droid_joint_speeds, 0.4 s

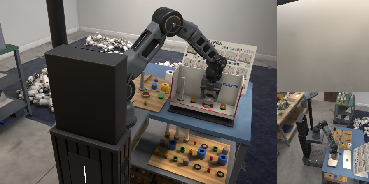R joints 48 32 100 0 49 -45, 378 -349 109, 0 0 -100, -4 -100 0, 57. Torso joints 483. Base. Camera -730 -365 701, 83 29 -48, 35 -94 3

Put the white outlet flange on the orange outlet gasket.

[0.01, 0.04, 0.01, 0.00, -0.05, -0.01, 0.51, 0.000, 0.000, 0.000, 0.000]
